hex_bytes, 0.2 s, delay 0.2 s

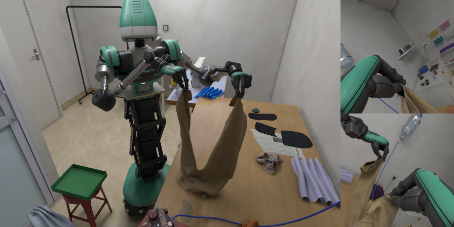R 65 398 915, 42 85 -31, 69 -52 -50, 0, tips 14 40 126, 23 51 126, 7 52 127, -10 43 56, -22 42 51. L 301 402 835, 0 69 -72, 0 72 69, 0, tips 15 -42 125, 26 -48 125, 6 -48 126, -11 -43 56, -22 -41 51. Base. Camera 1731, -1 51 86, 100 1 0

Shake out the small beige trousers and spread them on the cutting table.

8C276787F8328267B8FFF8008008008008008008008008008008008008008008007C89097F17E67F87FFFFF800800800800800800800800800800800800800800800800800800
